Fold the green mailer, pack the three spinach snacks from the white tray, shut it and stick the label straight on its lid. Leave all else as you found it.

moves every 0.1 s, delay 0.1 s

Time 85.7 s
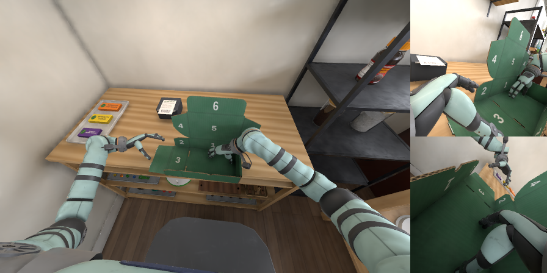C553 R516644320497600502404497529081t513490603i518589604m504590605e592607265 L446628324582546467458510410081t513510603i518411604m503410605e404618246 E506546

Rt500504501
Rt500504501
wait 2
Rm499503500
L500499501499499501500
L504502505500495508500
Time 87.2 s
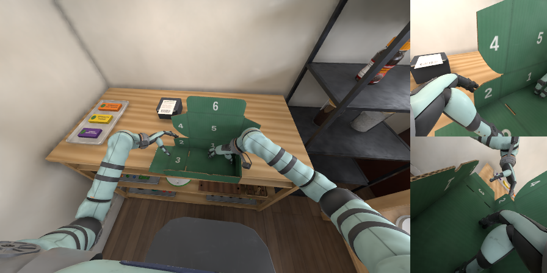C553 R516644319497600502404497529081t513490603i518589604m504590605e592607265 L463634331568572485479500402081t513510603i518411604m503410605e412623246 E506546

L521498470500496500500
L528499477500491500500e526512473
L535500485500486499500e540514475
L538499493500485499500i502501500e536510483
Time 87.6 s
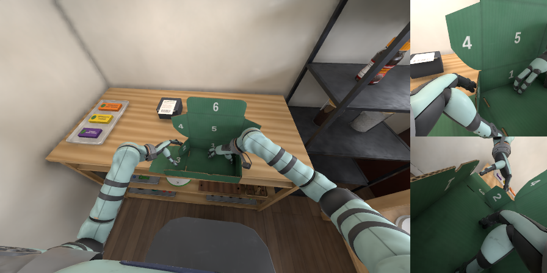C553 R516644320497600502404497529081t513490602i518589604m503590605e593607265 L473633319568573491487500401081t513510603i516410604m503410605e419627234 E506546

L537499499499487500500i502502501e525505495
L530500506499492500500e512501508
Rm499502501 L522500512i502500500e503499517
Rm500502501 L512500510e499499514
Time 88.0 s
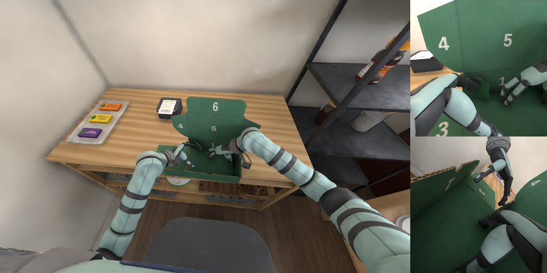C553 R516644320498600502404497529081t512490603i518589604m503590605e592607265 L488633319569572504506500400081t513510603i518412604m503410605e430630231 E506546

L502500503e496500505
L490500496500501500500i500497499m501499500e481498499
Rt501504500 L479499491500504500500i499497499
L469499492500509500500i499496498
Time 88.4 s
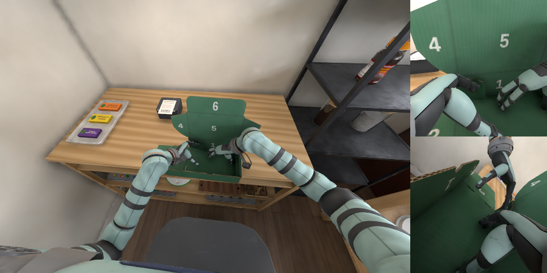C553 R516644320497600502404497529081t513490603i518589604m503590605e592607265 L489633320569572504506500400081t513510603i519414605m503411605e427629234 E506546

Rm499501500 L462499498500512500500i499497499
L456499504500510500500
L451499507i500498499
Rm500500501 L447499507500496501500e471484489
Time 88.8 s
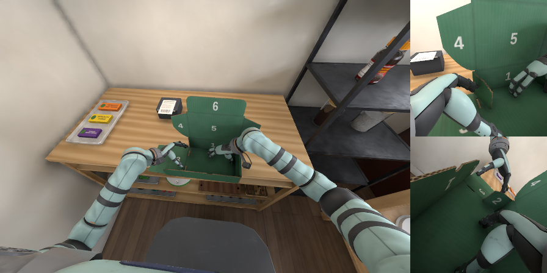C553 R516644320498600502404497529081t513491602i518589604m503591605e592607265 L476633318569572496493500400081t513510603i518412605m504410605e407622235 E506546

L446500503500490503500e481489480
L460501486500491502500e488492468
L480502469500495501500e494493458
R500507499t500504501m499500502 L505502470500498501500e506501469
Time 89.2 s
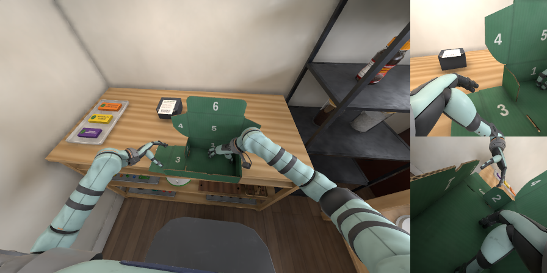C553 R516644319498600502404497529081t513490602i518589604m504590605e592607265 L452633317567574501501500400081t513510603i518411604m504410605e397616226 E506546

L525501483e517510487
Rm500499502 L531500502
Rm500499501 L527499518
L525499524499502500500
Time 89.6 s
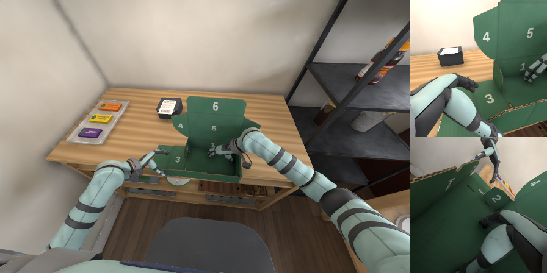C553 R516644320497600502404497529081t512490602i518589604m503591605e592607265 L458634309567575503503501400081t513510603i518411604m504410605e403619220 E506546

L527499523500504500500
L530499515500506500500
Rt501504501m500499501 L534499506500506500500
L535499499500506500500
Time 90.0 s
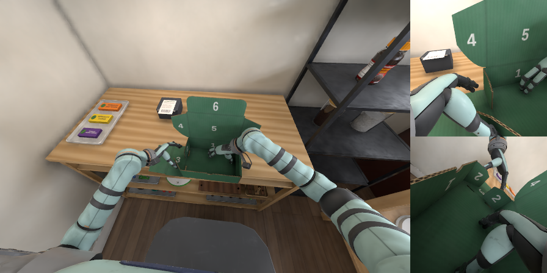C553 R516644320497600502404497529081t513490602i518589604m503590605e593607265 L471634318567575498497500400081t511511603i518411604m504410605e409623233 E506546

L534499493500505500500e520508506
Rm500499501 L527499487500503499500t504499500e519508497
L519498485e512505491
L510499489e506502493
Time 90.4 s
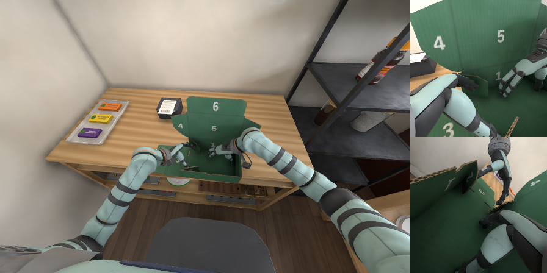C553 R516644319497600502404497529081t513490602i518589604m504590605e592607265 L485634316566575493489500401081t512509603i517411604m504410605e416626236 E506546

L501500497i501501500e501500497
Rm499498501 L489500508e494498504
L476499517500498500500t501501499
L462499517500495499500i500501500
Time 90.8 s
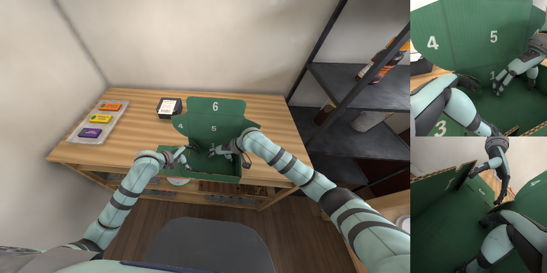C553 R516644320497600502404497529081t513490602i518589604m504590605e592607265 L487634314567574493489500401081t514508603i518412604m504410605e417626235 E506546

L453499513500492497500t500499500i500501501
Rm500497501 L453500508500492494500t498501501i500499500
Rt500504500 L460500505500493492500t498502501
L476500503500495494500e493496488
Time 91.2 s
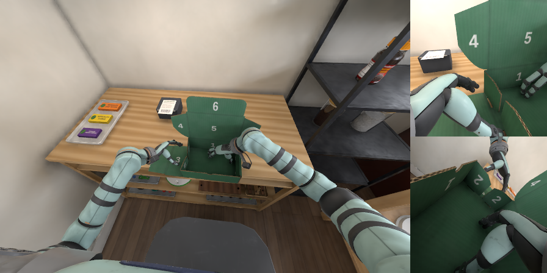C553 R516644319498600502404497529081t513490602i518589604m503590605e592607265 L468634320571571500499500400081t514509603i518412604m504410605e407622232 E506546

Rt500504501 L492500501500498498500e500500495
Rt500504501 Le501501499
Rm500497502
hold
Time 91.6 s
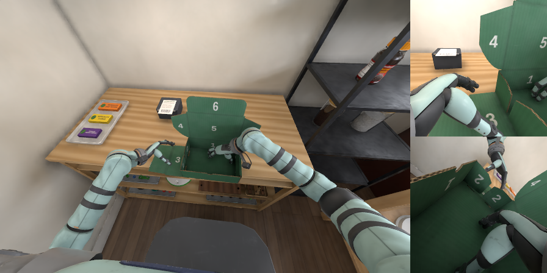C553 R516644319498600502404497529081t513490602i518589604m503590605e592607265 L461634321574567503503500400081t513511603i518411604m504410605e405621229 E506546

hold
hold
L500500500
Rm500496502
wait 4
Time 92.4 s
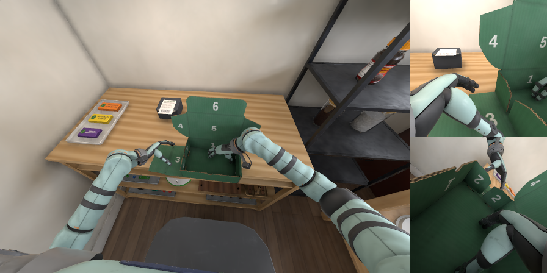C553 R516644320497600502404497529081t513490602i518589604m503590605e592607265 L461634321574567503503500400081t513511603i518411604m504410605e405621229 E506546

hold
hold
hold
Rm500496501
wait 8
L490499490500504498500t500496501i499509501m500505500
L478499479499507495500t500490501i499514501m500510500
R501507499499500499500m499495502 L469500470499510493500t500489501i500515501m500512500e472479474
L465501464499512493500t499487500i500513500m500512500e475478470
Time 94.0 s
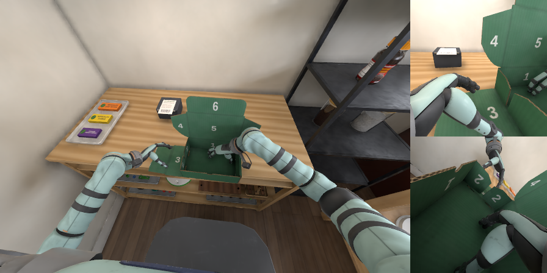C553 R516644319497600502404497529081t513490602i518589604m504590605e592607265 L457634316576564498498500400076t513506604i518420605m504415605e399617225 E506546

L467504461499512492500t499488500i500511500m500512500e483480469
L471509460498511492500t500488500i500505500m500512500e491486471
L476514461498510493500t500499500i500501500m500503500e498491475
L481519466499510494500t501491500i500507500m500502500
